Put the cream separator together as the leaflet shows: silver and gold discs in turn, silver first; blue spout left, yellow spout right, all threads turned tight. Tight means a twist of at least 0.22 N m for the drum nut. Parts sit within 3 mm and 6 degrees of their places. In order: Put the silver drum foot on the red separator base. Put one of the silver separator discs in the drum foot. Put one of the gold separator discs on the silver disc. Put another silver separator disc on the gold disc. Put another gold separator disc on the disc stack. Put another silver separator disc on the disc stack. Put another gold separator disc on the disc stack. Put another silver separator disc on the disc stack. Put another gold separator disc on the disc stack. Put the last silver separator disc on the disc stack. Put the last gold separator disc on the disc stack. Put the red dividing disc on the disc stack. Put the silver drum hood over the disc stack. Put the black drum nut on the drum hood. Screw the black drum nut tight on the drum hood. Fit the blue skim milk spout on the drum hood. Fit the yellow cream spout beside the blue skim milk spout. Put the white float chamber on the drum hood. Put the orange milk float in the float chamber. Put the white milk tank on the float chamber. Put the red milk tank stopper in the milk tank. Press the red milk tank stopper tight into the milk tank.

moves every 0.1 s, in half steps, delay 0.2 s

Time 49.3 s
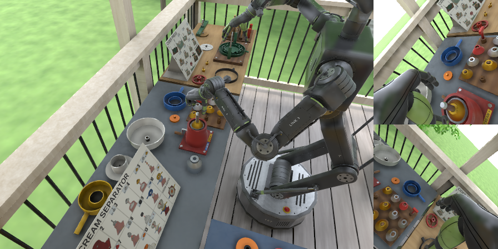C546 R563644545500600500401500515096t515488623i521606624m504606625r487607622l472604602e649607586 L510683454499600500565501424065t515493625i524413625m506413625r490460566l479461559e565660376

L508542609502508501500
L510554601501508503500
L508566595501508503500
L507574588502508501500
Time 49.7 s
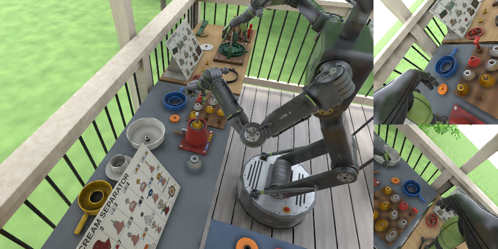C546 R563645545500600500401500515096t515488623i521606624m504606625r487607622l472604602e649607586 L511688476500600501561500421065t515493625i524413625m506413625r490460566l479461559e560664394

L506582584502508501500
L507586578501508503500
L507588573501508503500
L504582561
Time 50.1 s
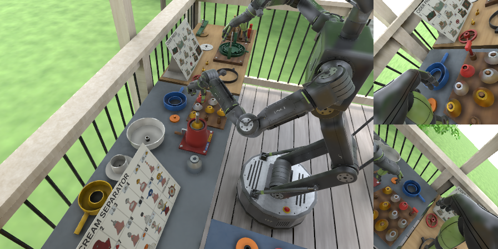C546 R563645545500600500401500515096t515488623i521606624m504606625r487607622l472604602e649607586 L512704496500600501556501417065t515493625i524413625m506413625r490460566l479461559e562669410

L503566543502502501500
L503544523502502501500
L503518508
L501502498
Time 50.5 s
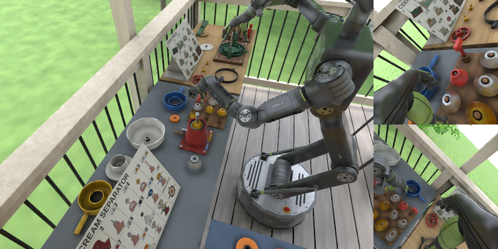C546 R563645546500600500401500515096t515488623i521606624m504606625r487607622l472604602e649607586 L513721510500600501553501415065t515493625i524413625m506413625r490460566l479461559e565671424

hold
hold
hold
hold
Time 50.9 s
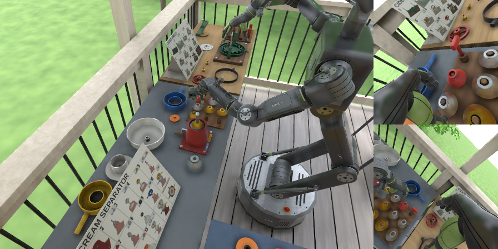C546 R563645545500600500401500515096t515488623i521606624m504606625r487607622l472604602e649607586 L513723511499600501552501415065t515493625i524413625m506413625r490460566l479461559e566672426

L502498496
hold
L500498496
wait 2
L503514499
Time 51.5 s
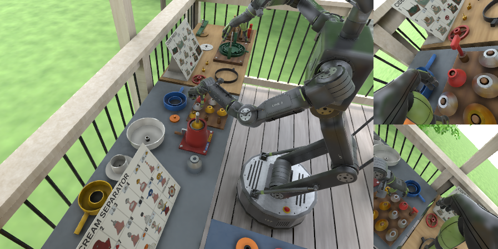C546 R563645545500600500401500515096t515488623i521606624m504606625r487607622l472604602e649607586 L513724511499600501553501415065t515493625i524413625m506413625r490460566l479461559e566672426

L503532499
L503542499498500499500
L501538498
L501524498
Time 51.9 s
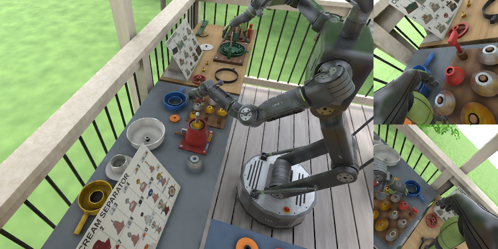C546 R563645545500600500401500515096t515488623i521606624m504606625r487607622l472604602e649607586 L513728511500600501553501415065t515493625i524413625m506413625r490460566l479461559e567672427

L502512496
L502504496
hold
hold
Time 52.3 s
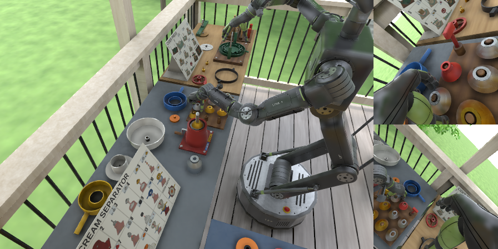C546 R563645546500600500401500515096t515488623i521606624m504606625r487607622l472604602e649607586 L513734511500600500553500415065t515493625i524413625m506413625r490460566l479461559e568673429

hold
Lt500495500i499505500m500505500
hold
Lm500505500
Lt500496500i500505500m500505500
Lt500501500
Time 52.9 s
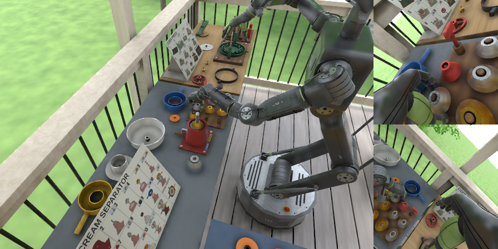C546 R563645545500600500401500515096t515488623i521606624m504606625r487607622l472604602e649607586 L513734511500600500553500415057t515489625i523417626m506417625r490460566l479461559e568673429

Lt500499500i501500500m500500499
Lt500499500i500498500m500499500r500500499
Li500498500l500500499
Lt500498500i500501500m500501500
Li500501500
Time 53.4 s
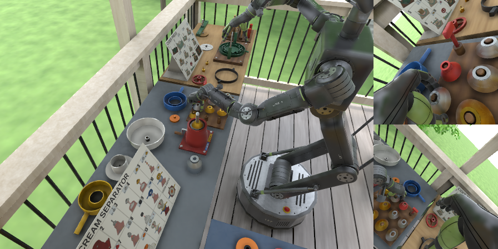C546 R563645545500600500401500515096t515488623i521606624m504606625r487607622l472604602e649607586 L513734511500600500553500415057t515490625i524418626m506419625r490460565l479461559e568673429

hold
L501490498
L501474498
L501460498
L502452496
L501440487
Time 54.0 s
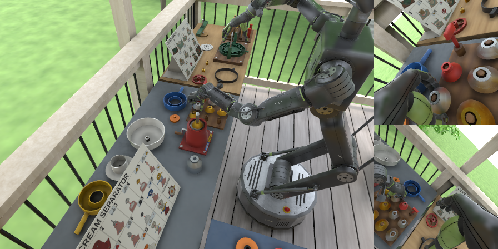C546 R563645546500600500401500515096t515488623i521606624m504606625r487607622l472604602e649607586 L513732511500600500553500415056t515489625i524418626m506419625r490460565l479461558e568673428

L499424473500498500500e480486462
L499412453500496500500e476484446
L498404436501494498500
L497402424501494498500
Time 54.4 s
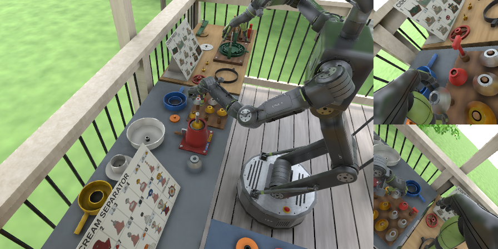C546 R563645546500600500401500515096t515488623i521606624m504606625r487607622l472604602e649607586 L513719509499600500553501415056t515489625i524418626m506419625r490460565l479461558e565671423

L496404417501494498500
L495410408500492500500
L496416402500490500500
L496428397499492497500
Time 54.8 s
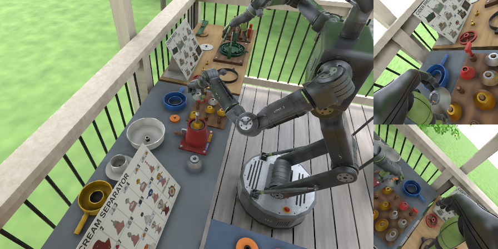C546 R563645545500600500401500515096t515488623i521606624m504606625r487607622l472604602e649607586 L512699494499600501557501418056t515489625i524418626m506419625r490460565l479461558e561668408

L493440387499492497500
L492462385501492498500
L494488386501494498500
L496512406500496500500
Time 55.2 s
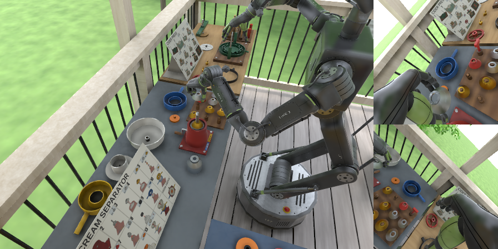C546 R563645545500600500401500515096t515488623i521606624m504606625r487607622l472604602e649607586 L511683472499600501562501422056t515489625i524418626m506419625r490460565l479461558e560663390

L496528439500496500500
L499540469
L500546489498500499500
L503538499
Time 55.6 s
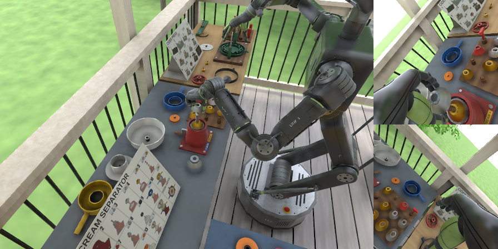C546 R563644545500600500401500515096t515488623i521606624m504606625r487607622l472604602e649607586 L510684452499600502565502424056t515489625i524418626m506419625r490460565l479461558e566661374

L502518501
hold
hold
hold
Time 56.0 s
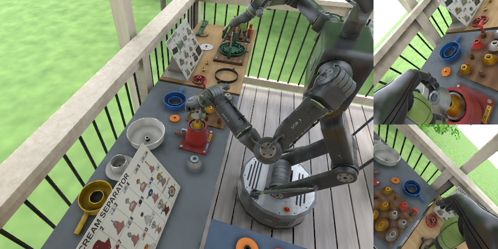C546 R563645545500600500401500515096t515488623i521606624m504606625r487607622l472604602e649607586 L510692451499600501565501424056t515489625i524418626m506419625r490460565l479461558e569663373

hold
L502496501
L504496502
hold
L502498501
hold
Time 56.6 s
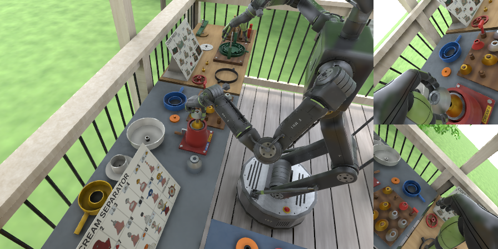C546 R563645545500600500401500515096t515488623i521606624m504606625r487607622l472604602e649607586 L510692451499600501565501424056t515489625i524418626m506419625r490460565l479461558e569663373

hold
L503500499
L503504499
L503508499
L500512500
L502514501
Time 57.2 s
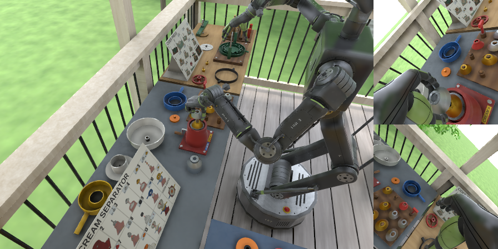C546 R563645545500600500401500515096t515488623i521606624m504606625r487607622l472604602e649607586 L510693451499600501565501424056t515489625i524418626m506419625r490460565l479461558e569663373

L503518499
L503528499
L503536499
L503534499
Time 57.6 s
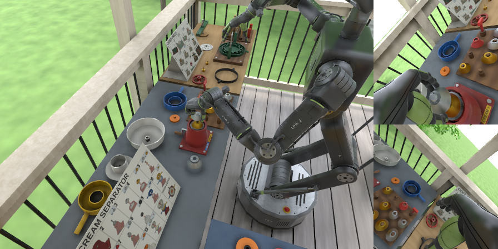C546 R563645545500600500401500515096t515488623i521606624m504606625r487607622l472604602e649607586 L510696451499600501565501424056t515489625i524418626m506419625r490460565l479461558e570665373

L503526499
L502512501
hold
hold
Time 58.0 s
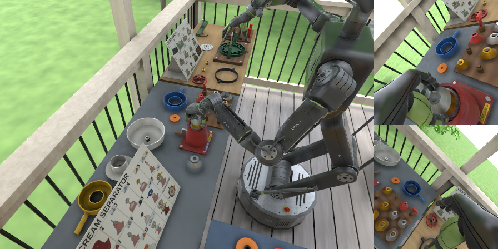C546 R563645545500600500401500515096t515488623i521606624m504606625r487607622l472604602e649607586 L510703451499600501565501424056t515489625i524418626m506419625r490460565l479461558e572667373

hold
Lt500499500
Lt500499500m500501500
Lt500502500i500498500m500498500
Lt500505500i500495500m500495500
Lt500504500
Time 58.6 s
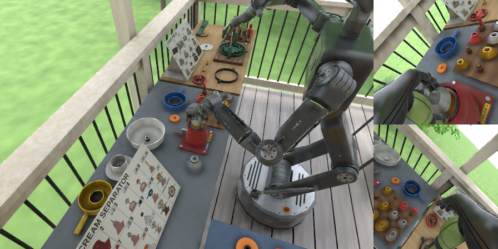C546 R563645545500600500401500515096t515488623i521606624m504606625r487607622l472604602e649607586 L510704451499600501565501424056t515489625i524418626m506419625r490460565l479461558e572667374

Lt500502500m500496500
Lr500500501l500500501
hold
L501482498
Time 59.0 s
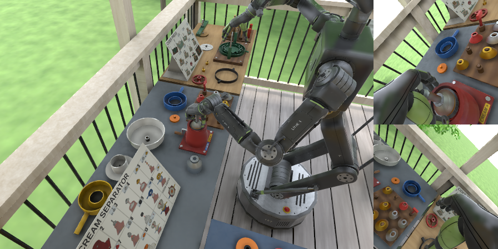C546 R563645545500600500401500515096t515488623i521606624m504606625r487607622l472604602e649607586 L510704451499600501565501424065t515493625i524413626m506414625r490460565l479461558e572667374

L501452498
L500422500
L502404501
L501414512500494500500
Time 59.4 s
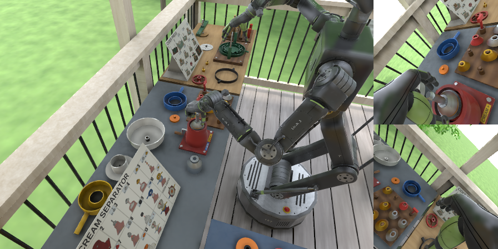C546 R563645545500600500401500515096t515488623i521606624m504606625r487607622l472604602e649607586 L509697451499600501565501424065t515493625i524413626m506414625r490460566l479461559e571666373

L501442531500486500500
L500482559500472500500
L497518584500454500500
L497546595498440499500
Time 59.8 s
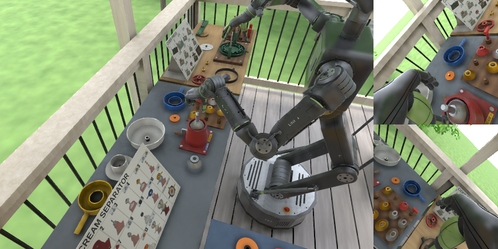C546 R563644545500600500401500515096t515488623i521606624m504606625r487607622l472604602e649607586 L509683456499600501571501430065t515493625i524413626m506414625r490460566l479461559e565661377

L499562590500434500500
L500572579499430502500
L500582568499428502500
L500590564499430502500e523524611
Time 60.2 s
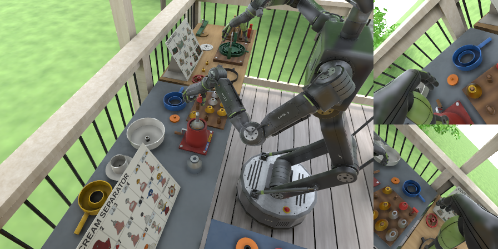C546 R563645545500600500401500515096t515488623i521606624m504606625r487607622l472604602e649607586 L508693475500600501595500467065t515493625i524413626m506414625r490460566l479461559e563669398

L499602561500432500500
L499596552499442502500
L502584540499458502500
L503556523499474502500
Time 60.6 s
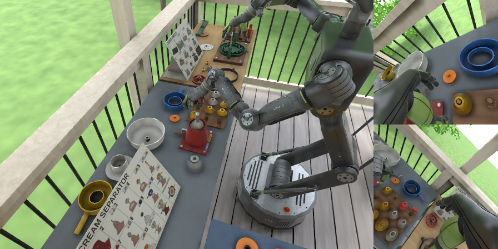C546 R563645545500600500401500515096t515488623i521606624m504606625r487607622l472604602e649607586 L508714489500600500598500518065t515493625i524413626m506414625r490460566l479461559e568674422

L501526507
hold
hold
hold
